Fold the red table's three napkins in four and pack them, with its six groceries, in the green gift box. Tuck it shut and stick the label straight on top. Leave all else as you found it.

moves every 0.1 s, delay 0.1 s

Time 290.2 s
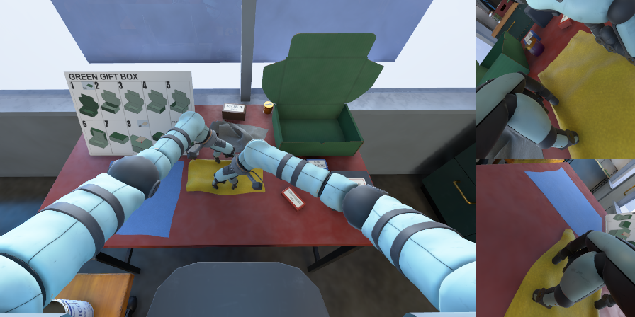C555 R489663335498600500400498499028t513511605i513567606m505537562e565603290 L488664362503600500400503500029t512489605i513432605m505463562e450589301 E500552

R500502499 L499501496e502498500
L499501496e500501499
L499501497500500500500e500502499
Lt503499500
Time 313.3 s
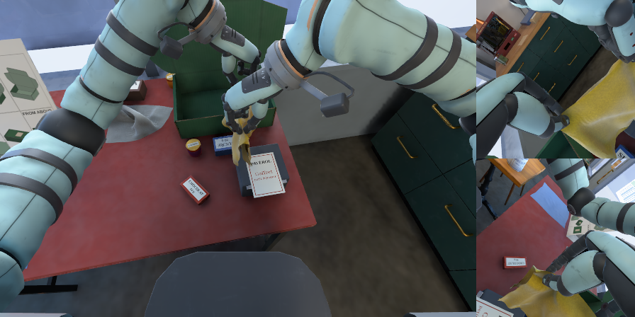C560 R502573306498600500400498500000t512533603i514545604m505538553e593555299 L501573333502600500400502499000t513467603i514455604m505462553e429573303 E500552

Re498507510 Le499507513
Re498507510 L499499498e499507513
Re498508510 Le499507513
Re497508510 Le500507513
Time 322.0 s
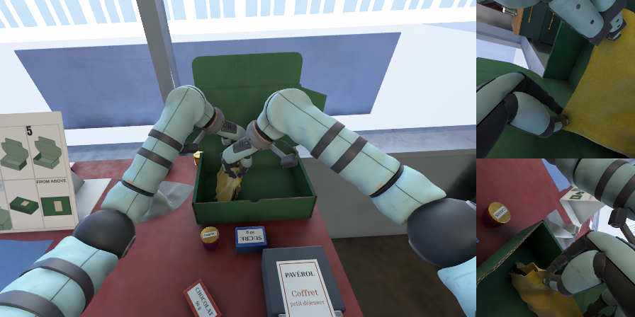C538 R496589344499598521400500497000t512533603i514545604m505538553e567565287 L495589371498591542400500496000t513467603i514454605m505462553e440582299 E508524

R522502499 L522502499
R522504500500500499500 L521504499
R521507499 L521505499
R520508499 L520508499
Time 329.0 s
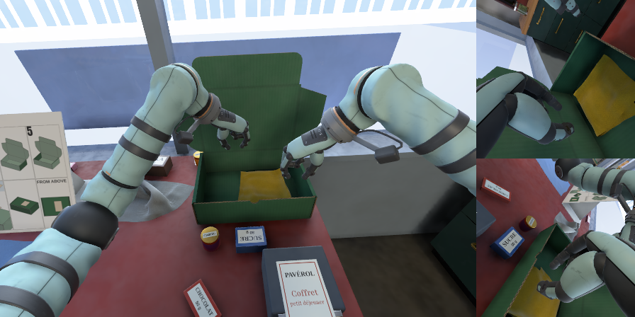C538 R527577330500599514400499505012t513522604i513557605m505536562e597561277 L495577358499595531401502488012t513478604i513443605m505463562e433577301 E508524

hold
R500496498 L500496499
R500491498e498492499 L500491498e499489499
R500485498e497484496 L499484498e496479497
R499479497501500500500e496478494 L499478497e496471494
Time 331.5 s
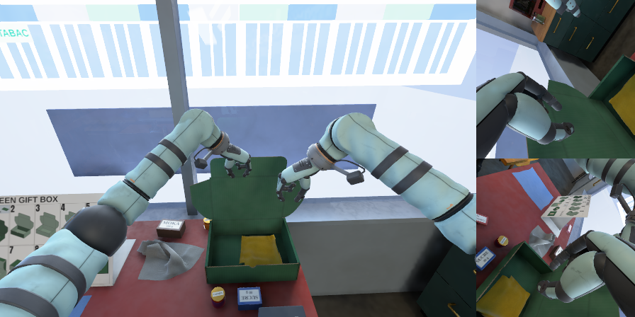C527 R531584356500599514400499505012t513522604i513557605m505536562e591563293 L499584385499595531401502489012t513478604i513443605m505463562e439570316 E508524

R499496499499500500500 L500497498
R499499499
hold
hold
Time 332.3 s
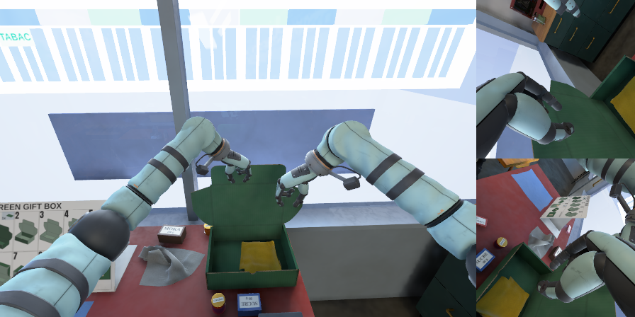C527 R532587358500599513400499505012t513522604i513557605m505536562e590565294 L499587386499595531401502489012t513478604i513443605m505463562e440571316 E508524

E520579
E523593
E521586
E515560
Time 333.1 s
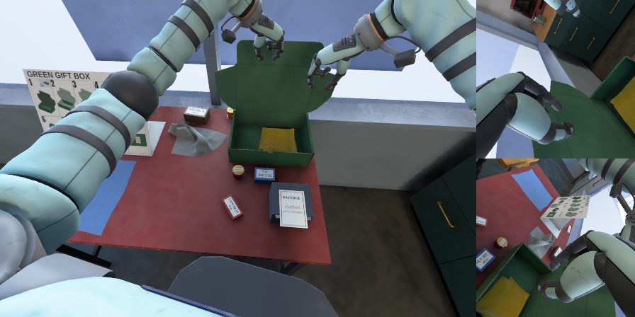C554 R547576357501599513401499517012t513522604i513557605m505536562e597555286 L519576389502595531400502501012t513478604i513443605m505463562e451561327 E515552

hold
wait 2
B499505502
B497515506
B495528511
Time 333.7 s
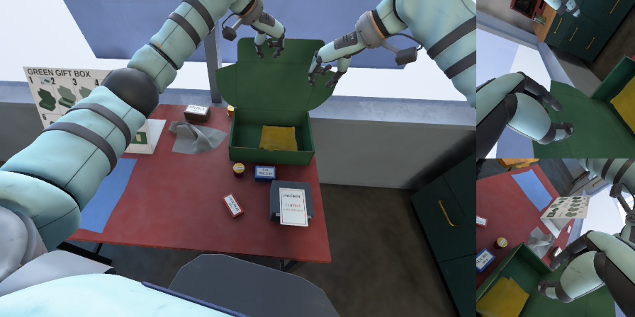C554 R547576357501599513402499517012t513522604i513557605m505536562e596555286 L519576389502595531400502501012t513478604i513443605m505463562e450561327 E515552

B494539515
B492549519
B490556522
B489560524
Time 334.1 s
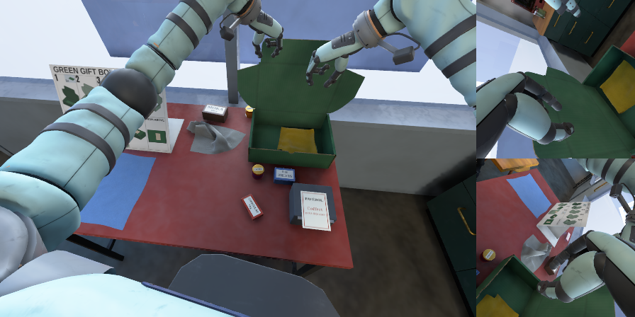C554 R546576357501599513402499517012t513522604i513557605m505536562e595555287 L517576389502595531400502501012t513478604i513443605m505463562e448561327 E515552

B489561525
B489560524
B489555522
B491548519
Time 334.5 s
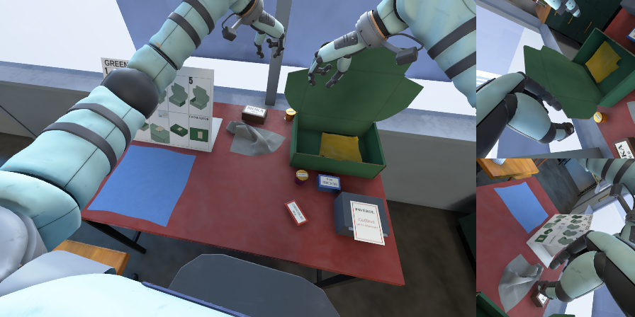C555 R548576357502599513402499517012t513522604i513557605m505536562e598555286 L519576389502595531400502501012t513478604i513443605m505463562e452561326 E515552

B493540516
B495530512
B497517507
hold
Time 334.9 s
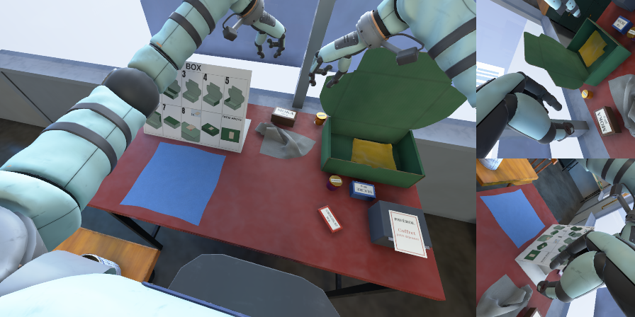C555 R548576357502599513402500517012t513522604i513557605m505536562e600555286 L520576389503595531400503501012t513478604i513443605m505463562e454561326 E515552

hold
hold
hold
hold
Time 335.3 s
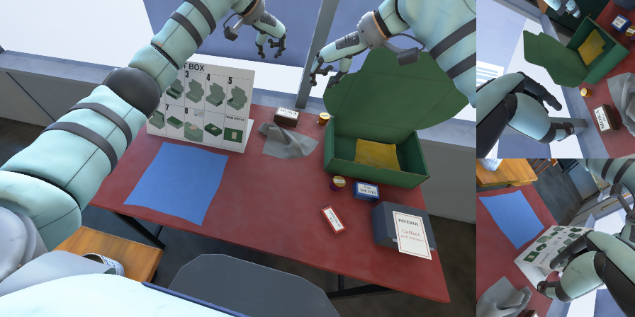C554 R548576357501599513402499517012t513522604i513557605m505536562e597555286 L519576389502595531400502501012t513478604i513443605m505463562e451561327 E515552

hold
hold
hold
hold
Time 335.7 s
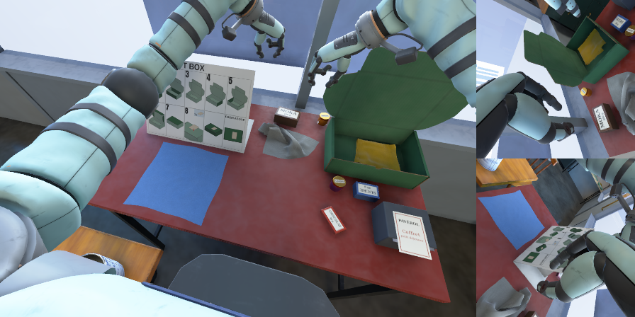C555 R547576357502599513402499517012t513522604i513557605m505536562e598555286 L519576389503595531400502501012t513478604i513443605m505463562e452561327 E515552

hold
R494504498500503501500t500495500i500505500 L490502497499497499500t500505500i500496500
R486509497499507502500 L478506496497495499500
R478515496499512503500 L466512495496492498500i500496500
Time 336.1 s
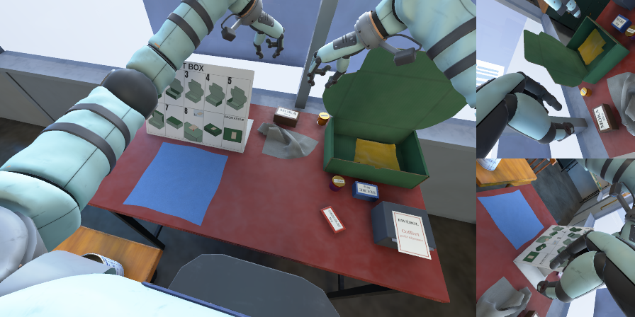C554 R546577357501599513402499519013t513521604i513558605m505536562e597556286 L517577389502595530400503499013t513479604i513442605m505463562e449562327 E515552

R473519496499515504500 L459515493495489497500
R472522495498516505500 L457517492494488497500
R473522494498516505500 L457518492493489497500
R474522494499516505500 L459518492493489497500
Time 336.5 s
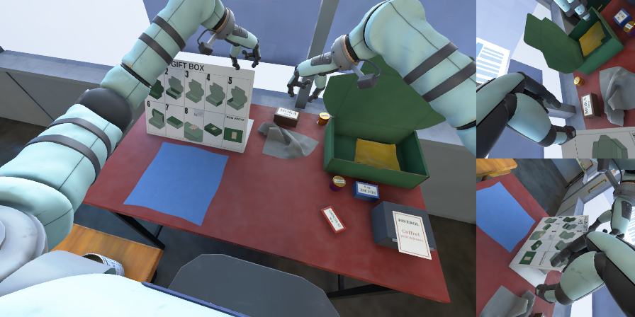C555 R536586355498599511408494539019t513517604i513562605m505536562e598562285 L502584386502597524402506483019t513483604i513439605m505463562e434571324 E515552

R475522494499516505500 L461518491493488498500
R475523494498516505500 L461519491493488498500
R475523494498516505500 L461520491494489498500
R475522493499516505500 L462520490494489498500
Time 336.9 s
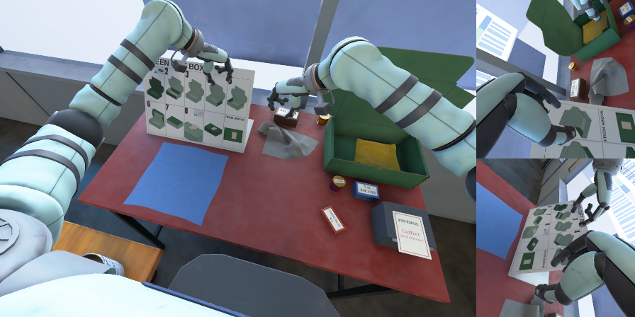C554 R524597354494599509421489561019t513517604i513562605m505536562e596569284 L483593383503599514406507465019t513483604i513439605m505463562e418577317 E515552

R475522493499516504500 L463520489494488497500
R476523493498516504500 L464521488494488497500
R476523492498516505500 L465521488495488498500e478512478
R476523492498515505500 L465522487497488500500e479513476
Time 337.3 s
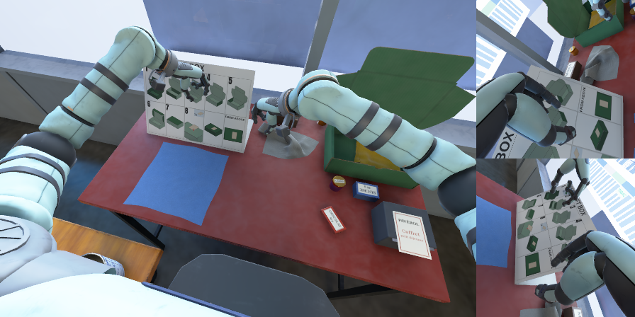C554 R513607351489599508439487579019t513517604i513562605m505536562e590577285 L467603378505600506414508449019t513483604i513439605m505463562e405583308 E515552

R475523491498515504500 L465523486498487501500
R474524490497516504500 L464524484499487501500
R473524490497516504500 L464525483499487501500
R472525489498515504500 L464526482499487501500
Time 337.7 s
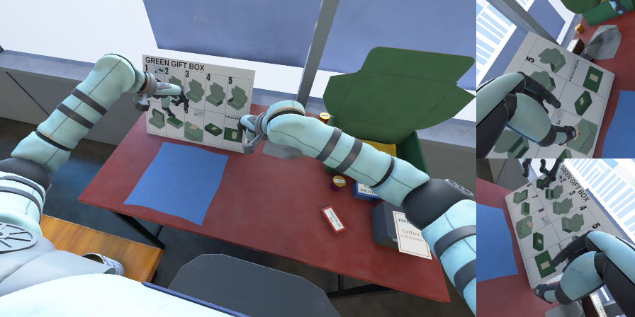C554 R503617348485599508458487590019t513517604i513562605m505536562e580587284 L453612373505600504424506435019t513483604i513439605m505463562e395587295 E515552

R473525489498515503500 L464526482499487501500
R475524490497515504500 L466526483499487501500
R476524490497515504500 L469526484499487501500
R479523490498515504500 L473526484499487501500e495512473
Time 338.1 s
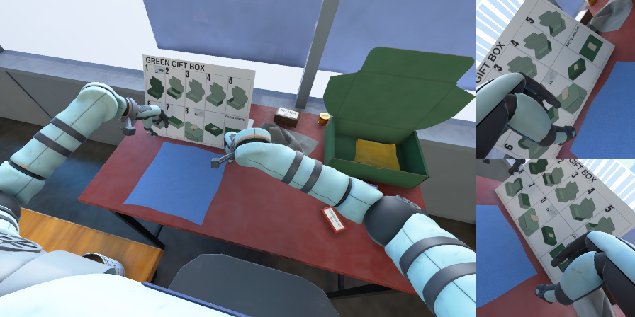C554 R491629345481598507481489597020t513517604i513562605m505536562e567596280 L437624366503600503439504421019t513483604i513438605m505463562e387591281 E515552

R481522491498515504500e472509492 L476525485499486501500
R485522493497515504500e476502497 L480525488499486502500
R488522494497515503500e480498500 L484524490499487502500
R491520495498511502500e485496502 L488523491500491501500
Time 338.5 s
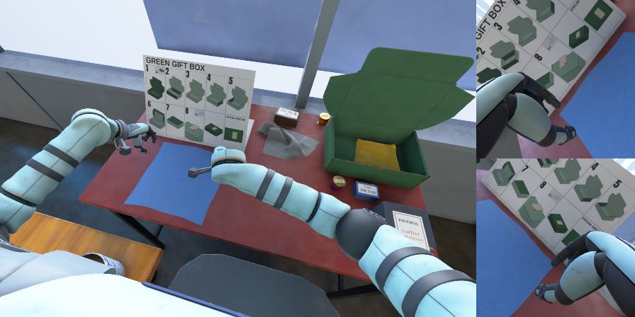C554 R481641341476597508507494600020t513517604i513562605m505536562e555601277 L424638360501600502459502409019t513483604i513438605m505463562e386596270 E515552

R494519496499507502500e489495503 L491522492500494500500
R495518497499505502500e490494504 L493522493500496500500
R496518497499504501500e490493504 L495521494500497501500
R497517497499503501500e490493504 L496520495500497501500
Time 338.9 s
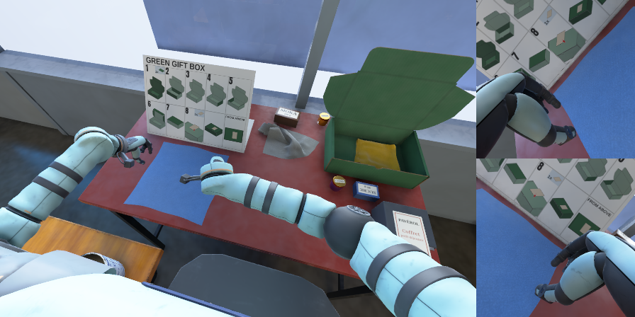C554 R477650340474596509520497598020t513517604i513562605m505536562e550599278 L419649357501600502469502405019t513483604i513438605m505463562e387601265 E515552

R498515498499503501500e490494503 L496519496500497500500
R499512498500503501500e491495502 L498515497500497500500
R500508498500502500500e493496502 L500510498
R501503499 L501504499
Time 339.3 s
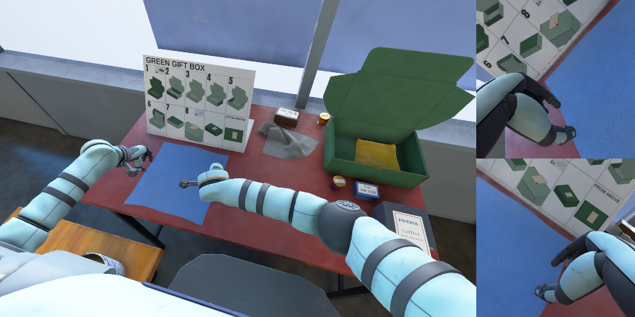C554 R476658339474596509525498597020t513517604i513562605m505536562e546597279 L417658355501600501473501404019t513483604i513438605m505463562e390604262 E515552

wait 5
L501498499
hold
hold
R502500498 L501500500501499500500
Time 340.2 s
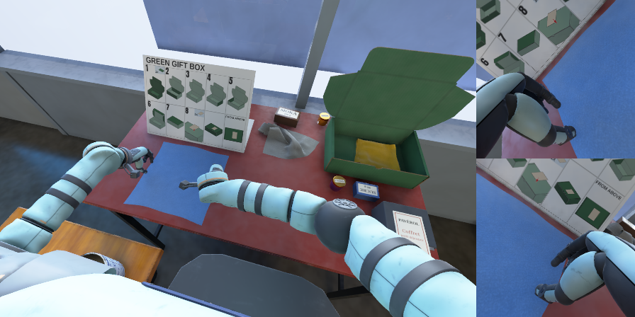C554 R476659339474596509526498597020t513517604i513562605m505536562e545596280 L417659355500600501474501404019t513483604i513438605m505463562e391605262 E515552

R503502498500501501500e500497502 L501501500
R503503498e499495504 L500503499
R502504498e498496502 L500505499
R502506498e497499500 L500505499
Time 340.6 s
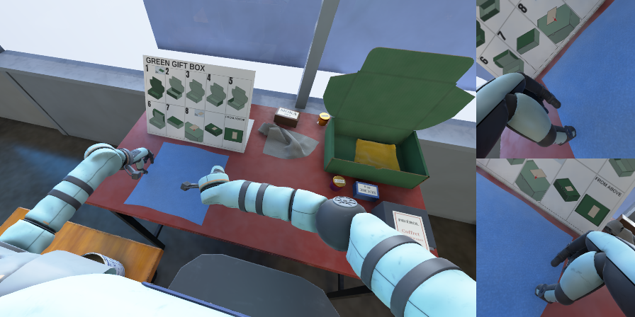C554 R477661339473596509527498596020t513517604i513562605m505536562e546595280 L417661356500600502475502403019t513483604i513438605m505463562e392606262 E515552

R501505499 L500505499
R501505499 L501505499
R501505498 L501505499
R501504498 L501504499
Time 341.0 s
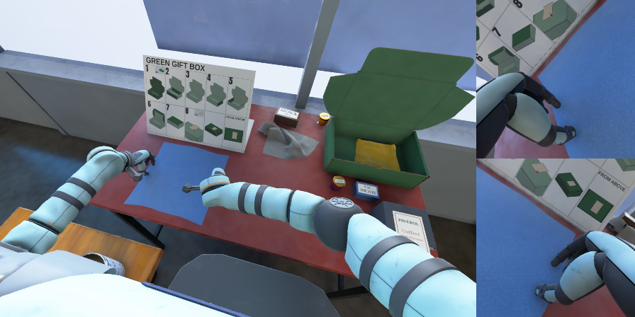C554 R477664339473596509527498596020t513517604i513562605m505536562e545595280 L417664356500600502474502403019t513483604i513438605m505463562e393607263 E515552

R501502499 L501502499
hold
hold
Rt498499500 L500501500
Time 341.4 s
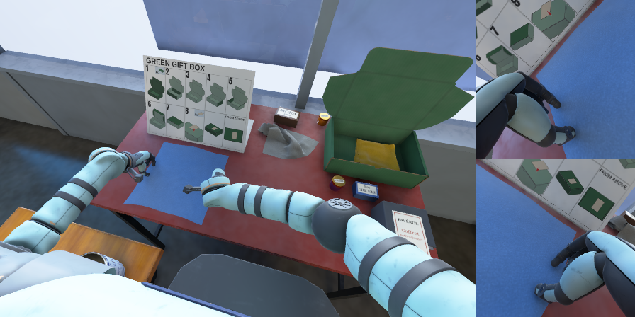C554 R477665339473596509527499596019t514518604i513562605m505536562e544596280 L417665356500600502474502403019t512483604i513438605m505463562e393607264 E515552

hold
Rt499502500i500498500 Lt501497501i500503500
Rt499504500i500496500 Lt500495500i499505500
hold
Rt499504500i500496500 Lt500494500i500505500
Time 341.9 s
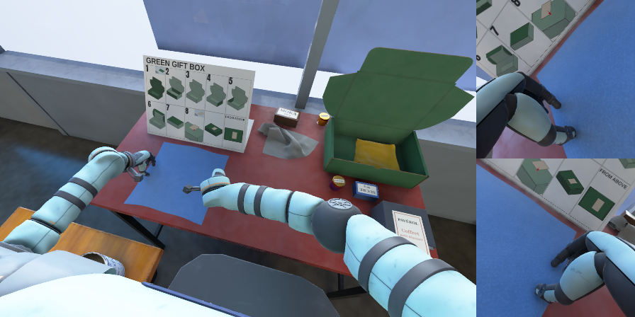C554 R477665339473596509527499596018t514518604i513561605m505536562e544596280 L417665356500600502474502403018t512483605i513440605m505463562e393607264 E515552

Rt499504500i500496500 Li500506500
Rt499504500i500496500 Lt500495500i500506500
Rt499504500i500496500 Lt500495500i500506500
Rt499505500i500496500 Lt501494500i501506500
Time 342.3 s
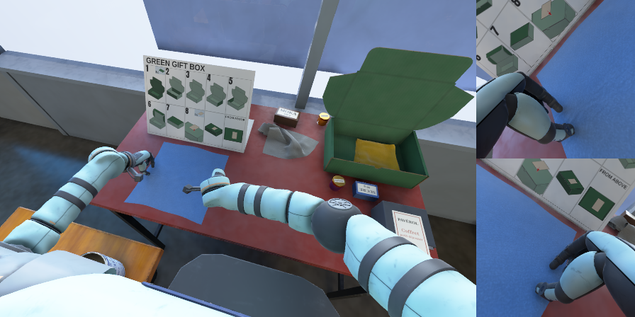C554 R477665339473596509527499596015t514519604i513557605m505536562e544596280 L417665356500600502474502403012t512479605i513446606m505463562e393607264 E515552

Rt499505500i500496500 Li501506500
Rt499506500i500496500 Lt501494500i501506500
Ri500496500 Lt500494499i501506499
Rt499506499i501496500 Lt500494500i501506499
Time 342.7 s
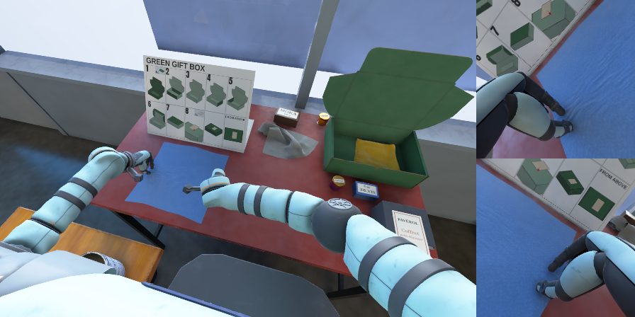C554 R477665339473596509527499596010t514522605i513552605m505536562e544596280 L417665356500600502474502403004t513475605i514453606m505463562e393607264 E515552

Rt499507499i501496500 Lt500494500i501506499
Ri501496500 Lt500495500
Ri500496500 Lt500494500i500504499
Rt498504500i500496500 Lt500493499
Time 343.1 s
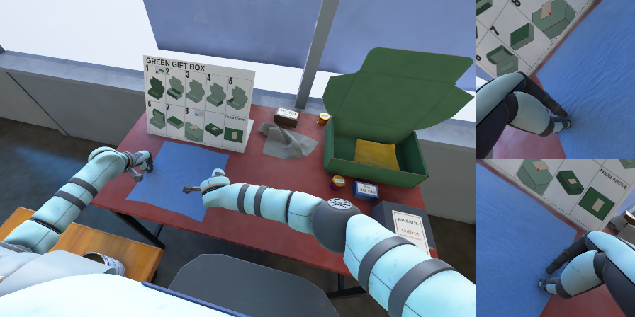C554 R477665339473596509527499596003t514526605i514548605m505536562e544596280 L417665356500600502474502403000t512470605i515459605m505463562e393607264 E515552

Rt498504500i500496500 Lt500492499
Rt499504500i501495499 Lt500491499
Rt499505500i501495499 Li500501500
Rt499505500i501495499 Lt501491497i501506498
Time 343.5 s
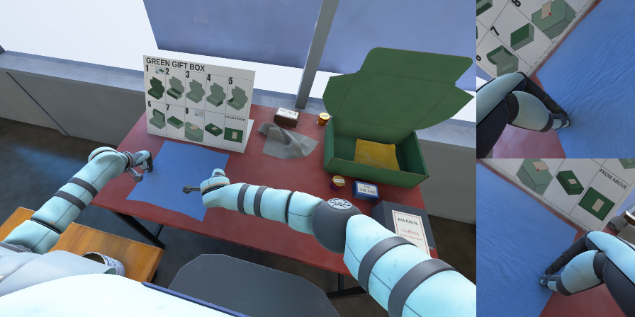C554 R477665339473596509527499596000t514530605i514543605m505536562e544596280 L417665356500600502474502403000t512468606i514459605m505463562e393607264 E515552

Rt498506500 Lt502486495i502511495m500500497
Rt498507499 Lt502485495i503514494
Rt498509499
Rt499508498i500498499 Li502512495m500500497
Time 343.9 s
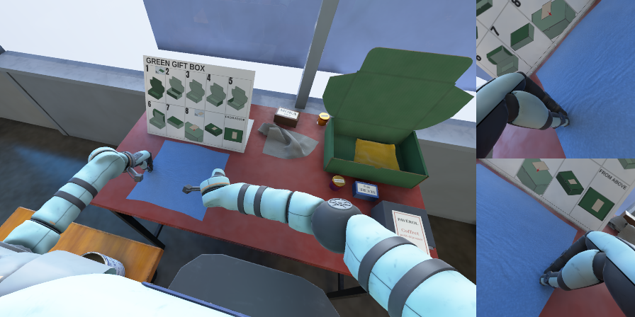C554 R477665339473596509527499596000t514532606i515541605m505536562e544596280 L417665356500600502474502403000t512466606i514459605m505463560e393607264 E515552

Rt500511496i501493498m500500498
Rt500515495i502488496m500500497 Lm500500497
Lm500500497
Rm500500497
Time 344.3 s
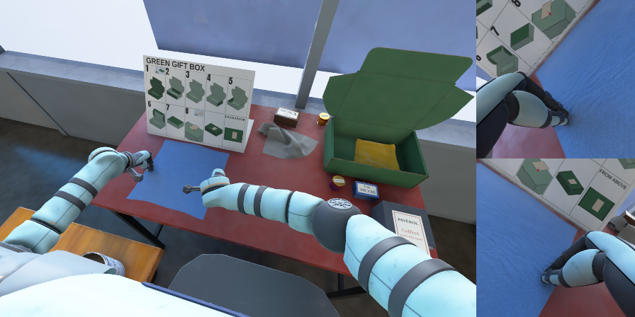C554 R477665339473596509527499596000t514535605i515543606m505536561e544596280 L417665356500600502474502403000t511465605i517459605m505463557e393607264 E515552

Rm500500497 Lm500500498
Rt499514495i499488495 Lm500500498
Rm500500497
Lm500499498
Ri498489495m500500497
hold
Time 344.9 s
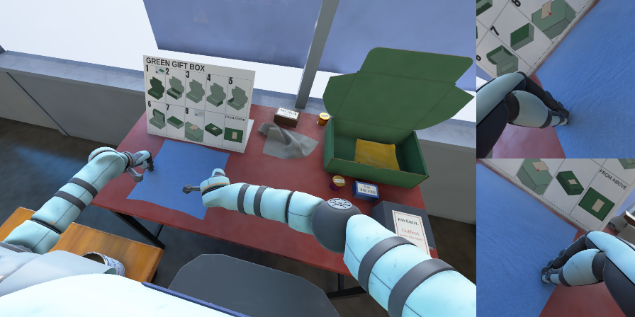C554 R477665339473596509527498596000t514535606i519541605m505537556e544596280 L417665356500600502474502403000t511464605i517459605m505462553e393607264 E515552

Rm500500498
Rm500501498
hold
Ri496491496m500501499
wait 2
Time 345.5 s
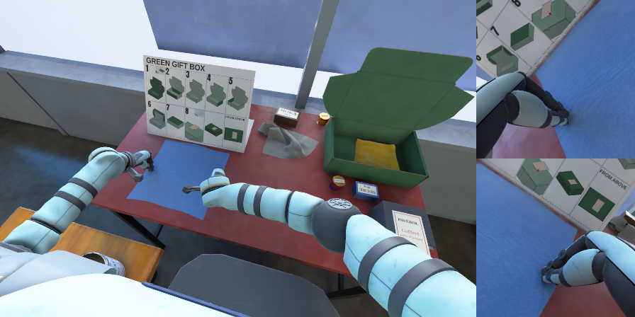C554 R477665339473596509527498596000t513535606i519540605m505537553e544596280 L417665356500600502474502403000t511464605i517459605m505462552e393607264 E515552

hold
Rt501515495i502488495
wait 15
R501499499 L500499499
R501496499 L500495499
R501491499 L501490499
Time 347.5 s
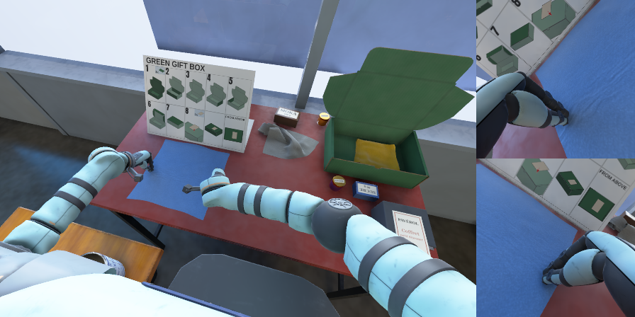C554 R477664339473596509527499596000t511535606i516540605m505538553e544596280 L417665356500600502474502403000t511464605i517459605m505462552e393607263 E515552

R501486499 L501486498
R501485498 L501485498
R500485498 L501485498
R500488499t503502499i498502501m500500502e501493506 L501488499t502499499i497499500m500501503
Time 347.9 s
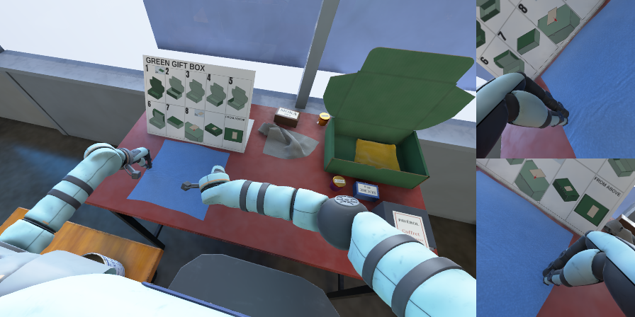C554 R477659339473596509527498596000t510535605i516540605m505538553e546595281 L417659356500600502474502403000t511464605i517460605m505462552e391605262 E515552

R500492500t502501499i498503501m500499505e500492506 L501491499i497498500m500501505
Rm500499507e499496503 Lm500501507
R501497499t501504498i500498499m500499506 L500497499t501495498i500503499
Rt501505498i501496498 Lt501494498i501505498m500500502
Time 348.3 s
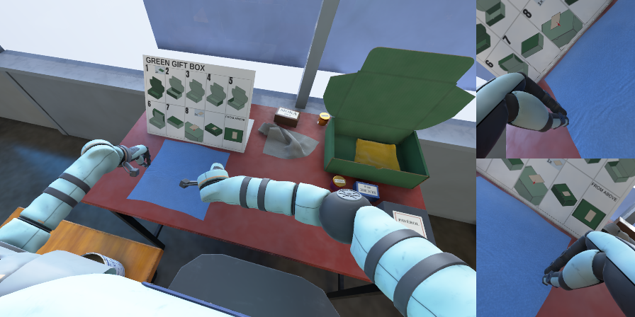C554 R476657339473596509527498596000t511534605i514544606m505537558e547593282 L418657355500600502474502403000t511465605i514456605m505463558e390604262 E515552

Rt501506498i501495498m500500501 L501498499
Rm500500499 Lm500500499
Rm500500498 Lm500500499
Rt501502499i500498499m500500499 Lt501498499i500501500
R501499501t501490501i499511502m500500501 L501499501t501510501i499489502m500500501
R502500502499500500500t501476500i498524501m500500503 L501500502499500500500t501523500i498476501m500500503
